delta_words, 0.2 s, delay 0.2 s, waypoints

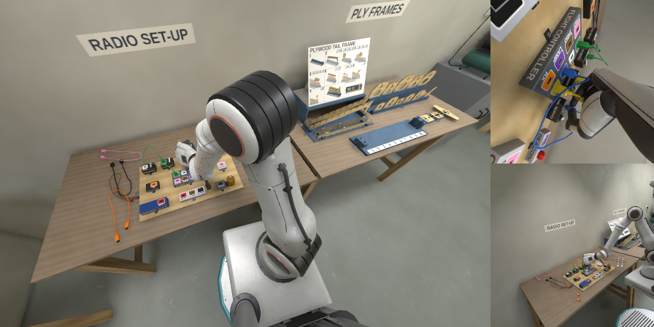R -249 655 558, 15 48 86, -99 12 10, 0, tips 20 50 157, 26 76 157, 9 64 89, -15 61 79, -32 59 72. Base. Camera 714, 0 81 58, 100 0 0

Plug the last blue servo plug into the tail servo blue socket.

R up 1 away 1 tipnear 1 tipright 1t507525486i504481489m500500500r500500500l501501500
